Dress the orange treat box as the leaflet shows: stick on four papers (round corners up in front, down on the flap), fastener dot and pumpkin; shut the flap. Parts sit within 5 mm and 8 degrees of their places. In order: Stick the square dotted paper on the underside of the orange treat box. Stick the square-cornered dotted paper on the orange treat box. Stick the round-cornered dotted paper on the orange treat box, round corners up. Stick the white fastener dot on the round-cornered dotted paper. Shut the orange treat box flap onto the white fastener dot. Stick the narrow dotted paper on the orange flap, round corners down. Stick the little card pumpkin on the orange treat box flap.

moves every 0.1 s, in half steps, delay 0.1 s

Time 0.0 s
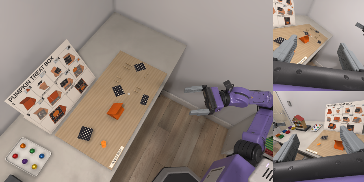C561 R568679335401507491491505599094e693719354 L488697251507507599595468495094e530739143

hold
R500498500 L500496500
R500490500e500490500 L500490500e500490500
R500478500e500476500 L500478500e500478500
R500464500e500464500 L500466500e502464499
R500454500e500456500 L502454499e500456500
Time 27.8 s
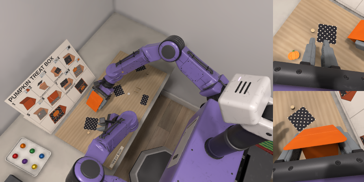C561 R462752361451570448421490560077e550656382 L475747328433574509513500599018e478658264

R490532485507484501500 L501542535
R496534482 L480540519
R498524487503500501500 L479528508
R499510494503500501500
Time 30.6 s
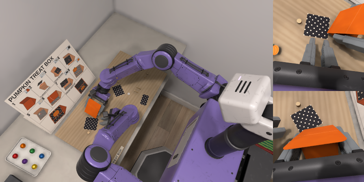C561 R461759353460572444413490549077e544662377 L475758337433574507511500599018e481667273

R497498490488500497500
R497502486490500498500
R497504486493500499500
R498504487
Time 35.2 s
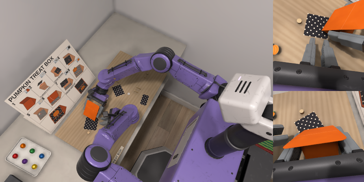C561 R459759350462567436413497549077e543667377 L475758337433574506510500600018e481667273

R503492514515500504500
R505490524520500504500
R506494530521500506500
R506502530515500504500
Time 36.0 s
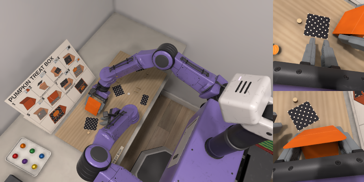C561 R461759357460575447413487548077e544661377 L475758337433574506510500600018e481667273

R497512490
R497508490
R498506487
R499506485
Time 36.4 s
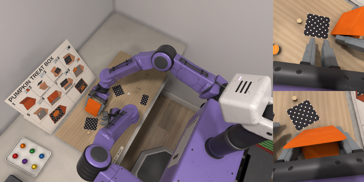C561 R460761356460575447413487547077e544663376 L475758337433574507510500599018e481667273

R498506483
R498504483500500500500
R498504481
hold
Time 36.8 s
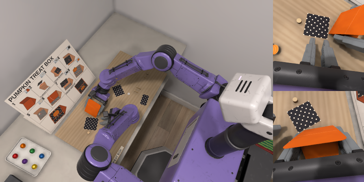C561 R460761354460575447413487548077e544663376 L475758337433574506510500599018e481667273

hold
hold
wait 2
R499504485
hold
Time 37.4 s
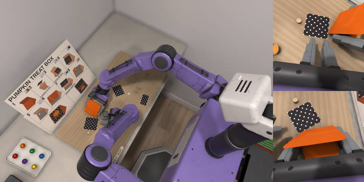C561 R460761354460575448413486548077e543662376 L475758337433574506510500599018e481667273

R498504483
hold
hold
hold
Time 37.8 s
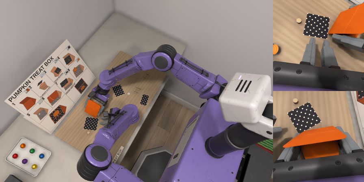C561 R460760354459575448413486548077e543662375 L475758337433574506510500600018e481667273

R500502487
R501500488
R500498491
R500496491
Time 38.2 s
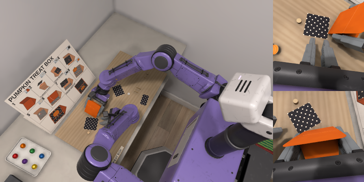C561 R460760354459575448413486548077e543661375 L475758337433574506510500600018e481667273

R500494491495500498500
R501492493493500499500
R502494499493500499500
hold
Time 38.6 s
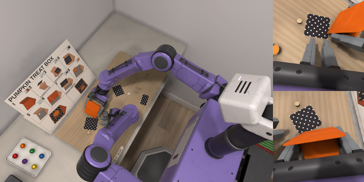C561 R460759352460574446413488548077e543662376 L475758337433574506510500600018e481667273

hold
hold
hold
R496500502496496502500
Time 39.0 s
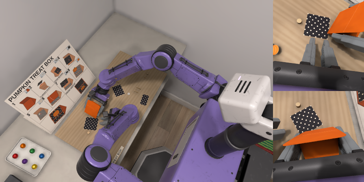C561 R460759353460573445413489548077e544662376 L475758337433574506510500600018e481667273

R496502506491488504500
R496504511483482506500
R496504515479478508500
R496504515481480507500
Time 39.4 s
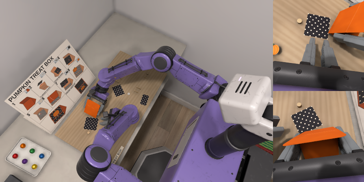C561 R459759353462570439410489543077e544667378 L475758337433574507510500600018e481667273

R499504512486484507500
R500508504491490504500
R501510497496496502500
R500512496
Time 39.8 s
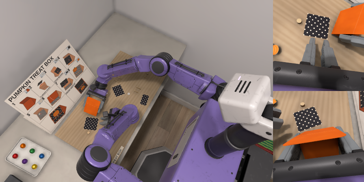C561 R459760356467561428406489534077e544678379 L475758337433574507510500600018e481667273

R500510496
R501506497
hold
hold
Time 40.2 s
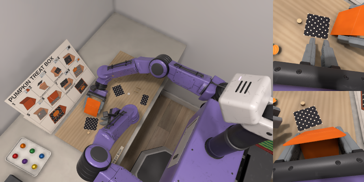C561 R459761355467561428406490533077e544680378 L475758337433574507510500600018e481667273

R499504494
R499506489
R497506486
R498506483
R498506481
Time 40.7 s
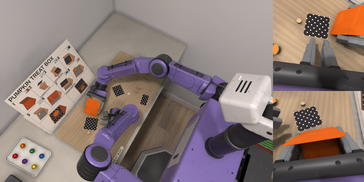C561 R459761355467561428406490533077e544680378 L475758337433574506510500599018e481667273

hold
R498504487
R498502487
R498500487
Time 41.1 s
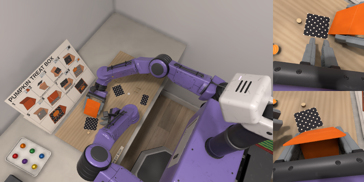C561 R459761353468561428406489533077e544679378 L475758337433574506510500599018e481667273

R498496487
R499494489
R500492491
R500492491
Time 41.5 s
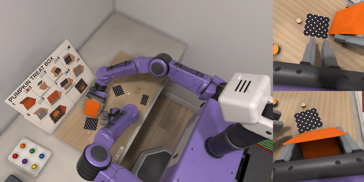C561 R459761353468562428406489533077e543678378 L475758337433574506510500600018e481667273

R500490491
hold
hold
hold
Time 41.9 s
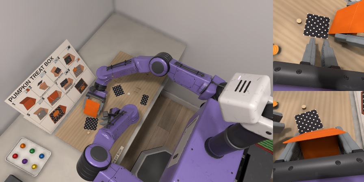C561 R459759353467562428406489533077e544677378 L475758337433574506510500600018e481667273

R498496492497500499500
R499494489
R499492489495500498500
R498492487493500499500
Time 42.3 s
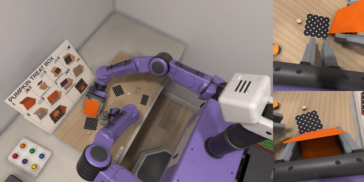C561 R459759353468562428406490533077e543676378 L475758337433574506510500600018e481667273

R497494486493500499500
R498494483495500498500
R497498479495502498500
R497502479495502498500
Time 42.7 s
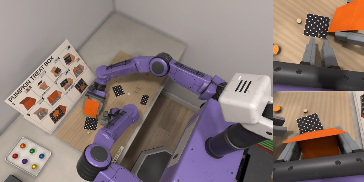C561 R458757351469559426406492533077e543677378 L475758337433574506510500600018e481667273

R497506479496500497500
R497502486
R500502491499500498500
hold
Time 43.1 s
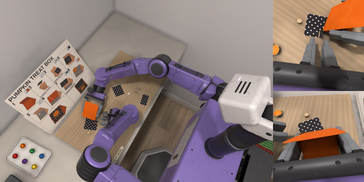C561 R458758348470558424406494533077e543678377 L475758337433574506510500600018e481667273

R500500500
hold
hold
L489508501
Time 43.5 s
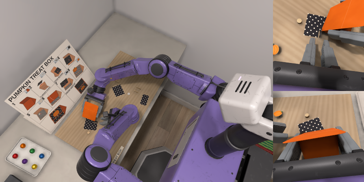C561 R458758347469558424406494534077e543678377 L475758337433574506510500600018e481667273

L479518503
L470526503
L468526502
L471522501
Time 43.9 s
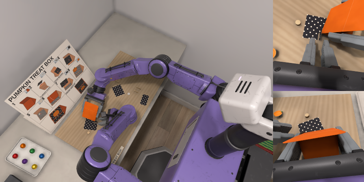C561 R458758347469558424406494534077e543678377 L472760338433574506510500600018e481669273

R502498504500502500500 L480516501
R505494524496510502500 L489508501
R508490549494518501500 L496502500
R511482573494516501500 L495500503
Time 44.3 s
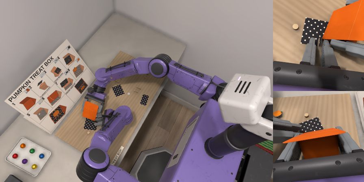C561 R458758349468557425407494536077e543677378 L468764338433574506510500600018e480672272

R510478580 L494500505
R506482557 L490502507
L489500505
hold
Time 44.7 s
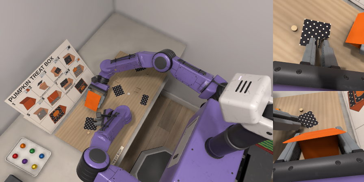C561 R460754362462555426410495543077e547677384 L466764339433574506510500600018e480672272

hold
hold
L501500502500500500482
hold
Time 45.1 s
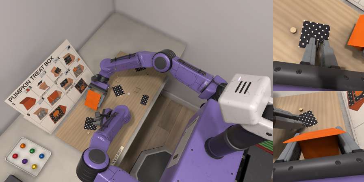C561 R460754362462555426410495542077e547677384 L465764339433574507510500600018e480673272

hold
hold
hold
hold
L499500498499500494500
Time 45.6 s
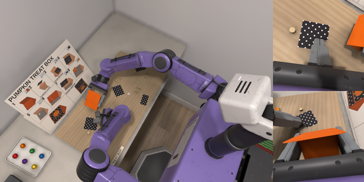C561 R460754362462555426410495542077e547677384 L466764339433574507510500599000e480673272

L499498498498500483500
L496498497497500470500
L495498498495500462500
L493496499496498460500
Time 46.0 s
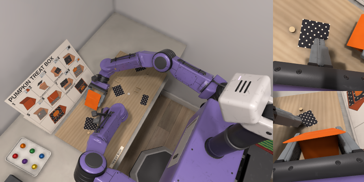C561 R460754363462555426410495542077e547677384 L465764339444582506511500599000e478673269

L492492497495498458500
L490490498497500462500
L488486499497500470500
L493484499497500479500
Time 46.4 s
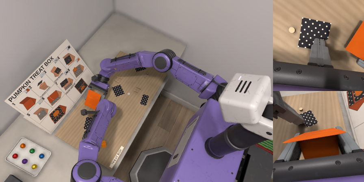C561 R460754363462555426410495543077e547677384 L464762339467594504511500599000e475675262

L495480498498498487500
L494478501499500494500
L494478501500500496500
L492474502500500496500
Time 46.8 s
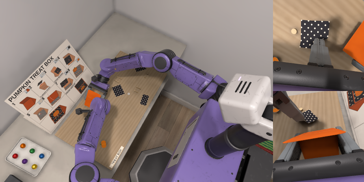C561 R460754362462555426410495542077e547677384 L463759339475597503510500599000e474674260

L496464500
L498448501
L500434500
L500432500
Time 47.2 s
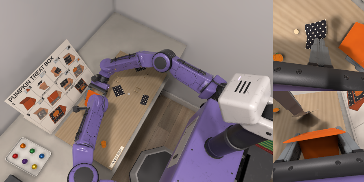C561 R460754362462555426410495542077e547677384 L462751339476597503510500599000e474671259

L500440500
L500460500
L500480500
hold
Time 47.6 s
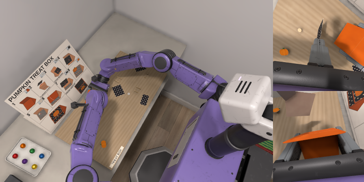C561 R460754362462555426410495542077e547677384 L462741339476597503510500599000e474665257

hold
hold
R504494494492506497500 L503500492506496495500
R507490488484510494500 L505502482512492488500
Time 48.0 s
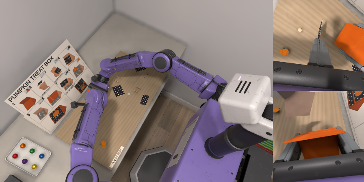C561 R460754362462555426410495543077e547677384 L462741339476597503510500599000e474664257

R512486479477516493500 L508504471519488480500
R514482473471518492500 L509506464522486476500
R514480473467520492500e518490523 L512506461524484473500
R514480473466520490500 L511504463524484473500
